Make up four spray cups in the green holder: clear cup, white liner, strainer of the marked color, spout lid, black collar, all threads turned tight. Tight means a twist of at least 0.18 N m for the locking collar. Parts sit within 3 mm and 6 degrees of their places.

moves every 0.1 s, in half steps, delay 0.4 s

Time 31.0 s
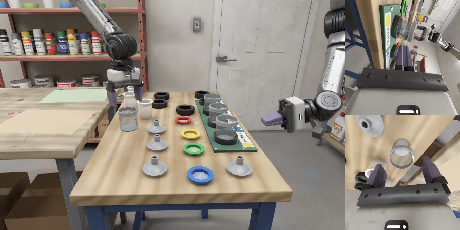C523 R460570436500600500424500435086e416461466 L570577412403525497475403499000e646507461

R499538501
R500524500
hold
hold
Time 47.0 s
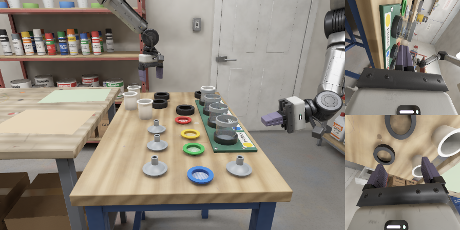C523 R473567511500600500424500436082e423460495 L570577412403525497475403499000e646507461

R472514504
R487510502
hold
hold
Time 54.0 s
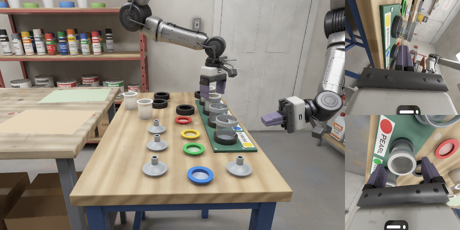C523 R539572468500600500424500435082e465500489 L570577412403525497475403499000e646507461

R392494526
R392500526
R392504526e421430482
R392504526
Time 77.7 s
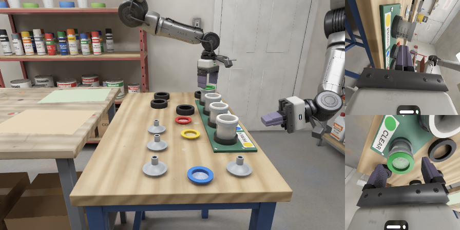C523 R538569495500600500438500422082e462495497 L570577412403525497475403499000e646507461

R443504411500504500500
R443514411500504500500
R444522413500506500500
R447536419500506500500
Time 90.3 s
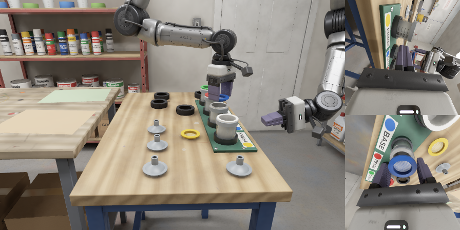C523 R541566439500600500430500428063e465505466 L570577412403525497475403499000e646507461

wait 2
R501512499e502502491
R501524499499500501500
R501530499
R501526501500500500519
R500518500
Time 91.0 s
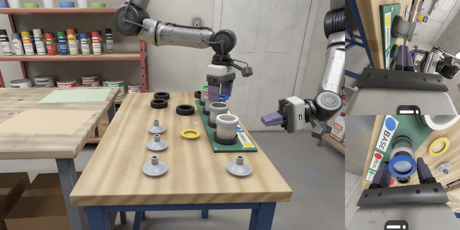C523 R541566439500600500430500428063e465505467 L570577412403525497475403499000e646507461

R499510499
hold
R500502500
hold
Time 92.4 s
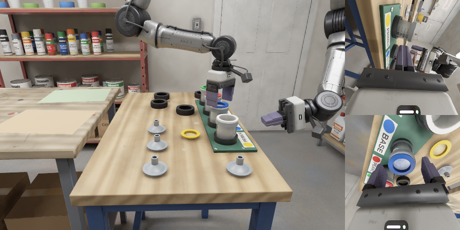C523 R540569438500600500430499428082e465505466 L570577412403525497475403499000e646507461

R425558448500490500500
R449570464500490500500
R471566479500492500500
R488552495500494500500
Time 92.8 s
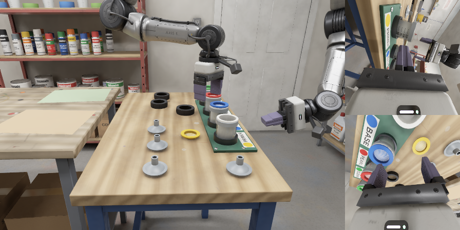C523 R527563429500600500435500424082e453500461 L570577412403525497475403499000e646507461

R496536499500496500500
R500518500
R500506500500498500500
hold
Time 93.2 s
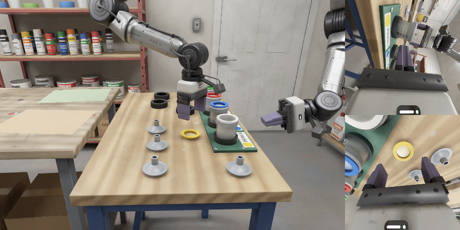C523 R515576421500600500440500420082e449497456 L570577412403525497475403499000e646507461

hold
R501518499
R500536497
R501546499
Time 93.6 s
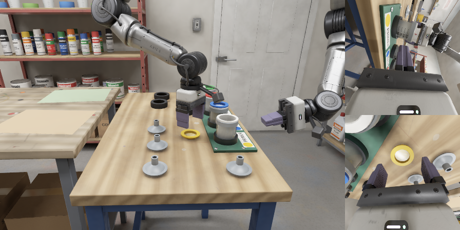C523 R515581421500600500442500419082e450498456 L570577412403525497475403499000e646507461

R500544500500500500477
R500534500
R499520499
R500508500
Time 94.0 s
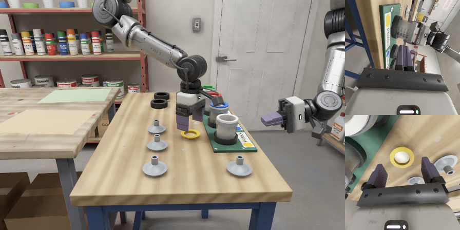C523 R515585421500600500442500418082e452499455 L570577412403525497475403499000e646507461

hold
hold
R500500500
hold
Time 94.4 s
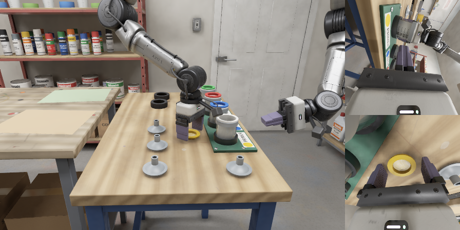C523 R515592421500600500442500418081e456501455 L570577412403525497475403499000e646507461

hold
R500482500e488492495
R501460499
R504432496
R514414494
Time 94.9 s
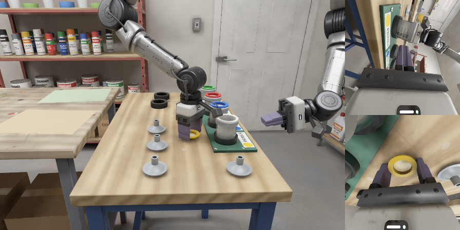C523 R515593421500600500442500418062e456501455 L570577412403525497475403499000e646507461

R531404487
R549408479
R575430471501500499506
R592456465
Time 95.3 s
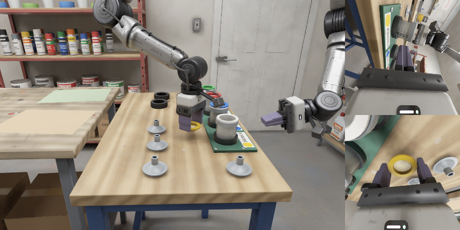C523 R515582420500600500442500418063e452499454 L570577412403525497475403499000e646507461

R589480465
R571496470
R547508481
R529514489
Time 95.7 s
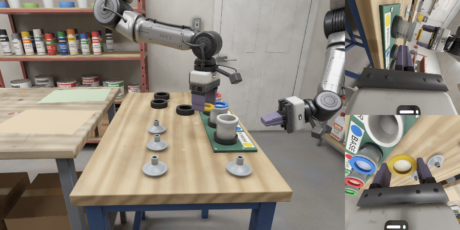C523 R527566416500600500442500418062e454499451 L570577412403525497475403499000e646507461

R513512495
hold
hold
hold
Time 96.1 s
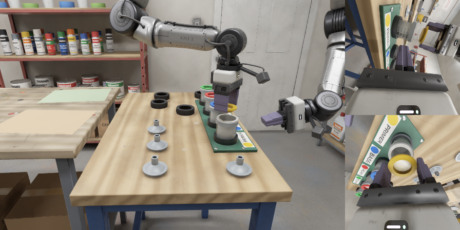C523 R540565410500600500442501418062e467505446 L570577412403525497475403499000e646507461

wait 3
R501512501499500501500
R503524503
R503528503
R500526500500500500520
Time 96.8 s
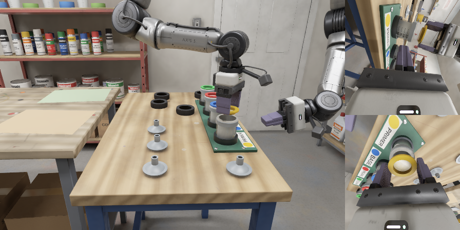C523 R541566410500600500442501418062e469505445 L570577412403525497475403499000e646507461

R499518499
R500510500
hold
hold
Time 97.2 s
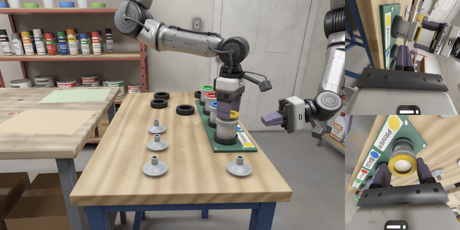C523 R542571410500600500442500418062e470506445 L570577412403525497475403499000e646507461

hold
hold
hold
R500484497
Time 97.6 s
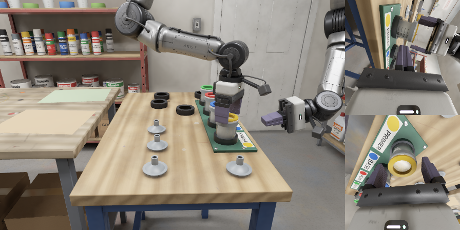C523 R542573410500600500442500418082e471506446 L570577412403525497475403499000e646507461

R499470489
R500464462
R500472435500500500460
R502490412500500500460
R501510404500500500460
R503522402e532492435
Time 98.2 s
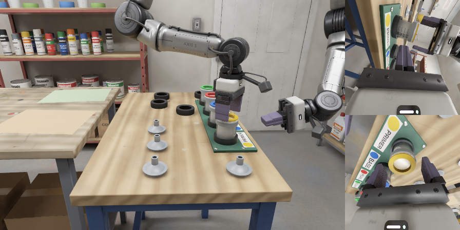C523 R542570410500600500442500418082e470506445 L570577412403525497475403499000e646507461

R501528407500500500464
R501530419
R500530438
R501526460
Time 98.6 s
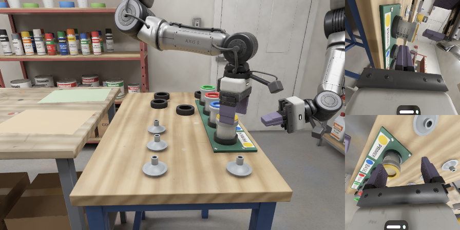C523 R542567393500600500442500418076e474505435 L570577412403525497475403499000e646507461

R502520477
R500512492
hold
hold
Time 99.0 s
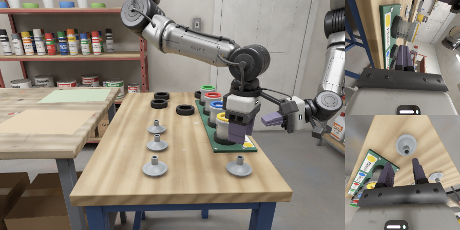C523 R542574376500600500442500418041e481503424 L570577412403525497475403499000e646507461

R500520500
R499540499
R500550500
R500548500499500499470
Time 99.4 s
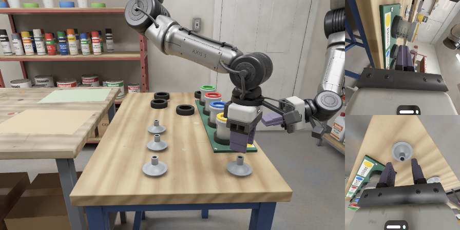C523 R542576373500600500442500418040e483503423 L570577412403525497475403499000e646507461

R500536500
R499524501
R500510500
hold
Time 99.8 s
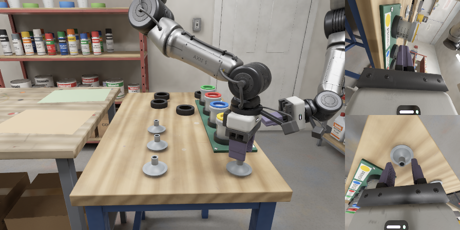C523 R542583373500600500442500418040e486503423 L570577412403525497475403499000e646507461

hold
hold
hold
hold
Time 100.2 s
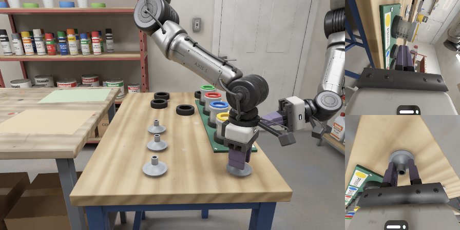C523 R542589373500600500442500418024e489504423 L570577412403525497475403499000e646507461

R500484500
R500464503
R498440509
R498426517
R499418534501500501500
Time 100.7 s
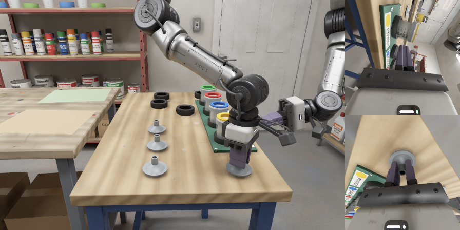C523 R542589373500600500442500418017e489504423 L570577412403525497475403499000e646507461

R500420551
R499432572
R498450588
R500468598e464504548
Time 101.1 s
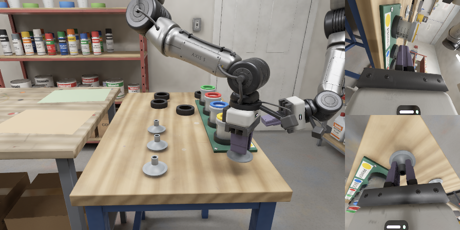C523 R542577375501600499442500418017e483503424 L570577412403525497475403499000e646507461

R499480599
R497490587
R499498569501500501500
R501506547
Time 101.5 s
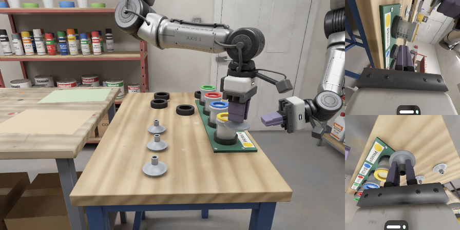C523 R542563388500600500442500419017e474504432 L570577412403525497475403499000e646507461

R501512528
R499510513
hold
hold
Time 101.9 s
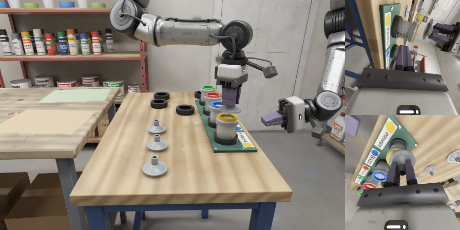C523 R541560406500600500442500419017e468505442 L570577412403525497475403499000e646507461

hold
hold
hold
hold
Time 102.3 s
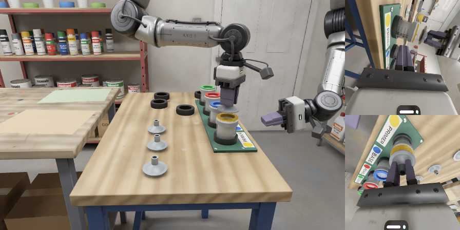C523 R541562410499600500442500419017e468505444 L570577412403525497475403499000e646507461

R500510500
R500522500
R500526500
R500524500499500499523
R500518500
R501510501
hold
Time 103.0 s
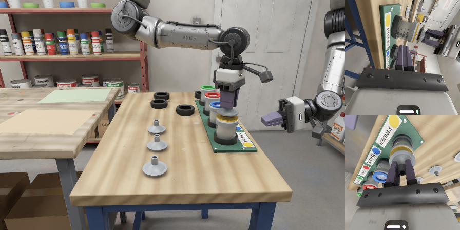C523 R541565410499600500442500419017e468505444 L570577412403525497475403499000e646507461

R500502500
hold
hold
hold
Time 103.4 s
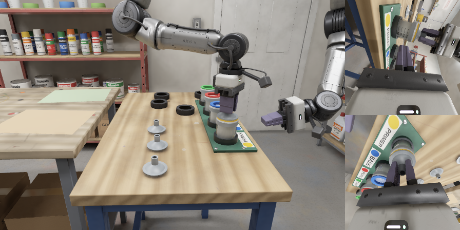C523 R541568410500600500442500419017e469505445 L570577412403525497475403499000e646507461

hold
hold
R500482500
R499462499
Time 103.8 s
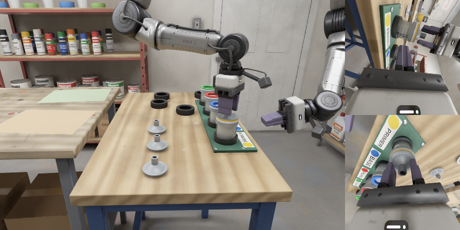C523 R541568410500600500442500419040e469505445 L570577412403525497475403499000e646507461

R491438492
R478428485
R452446467
R427478450
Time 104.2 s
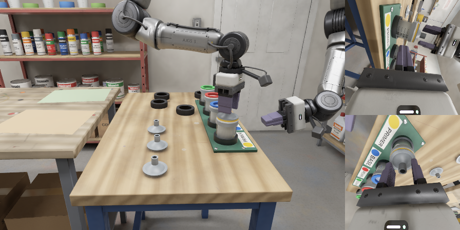C523 R541566410500600500442500418040e469505445 L570577412403525497475403499000e646507461

R414510440
R414528440
R417538443
R415540442
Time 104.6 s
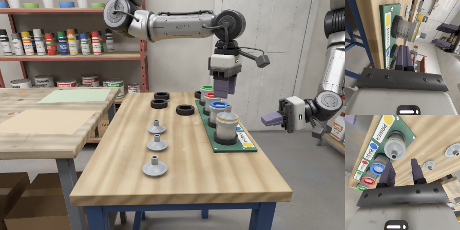C523 R535554405500600499442500419040e463503443 L570577412403525497475403499000e646507461

R414540440500500500500
R414538440
R417540443
R419540443
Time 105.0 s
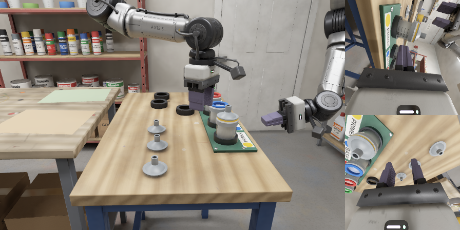C523 R517560393500600500442500418040e452497439 L570577412403525497475403499000e646507461

R433538452
R447534463500500500500
R466530477
R481524488
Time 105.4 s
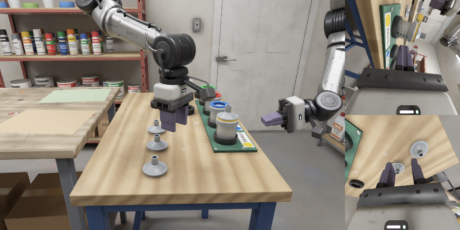C523 R499568381500600500442500418040e447492436 L570577412403525497475403499000e646507461

R493514496
hold
hold
hold
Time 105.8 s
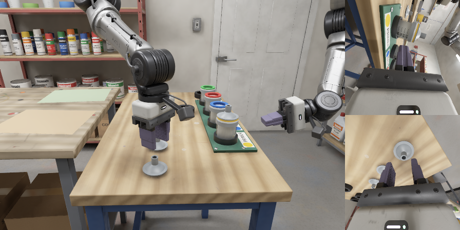C523 R489575374500600500442501418040e447491433 L570577412403525497475403499000e646507461

R500500500
R500504500
R501520499
R501538499
R500550500
R499548499499500501470
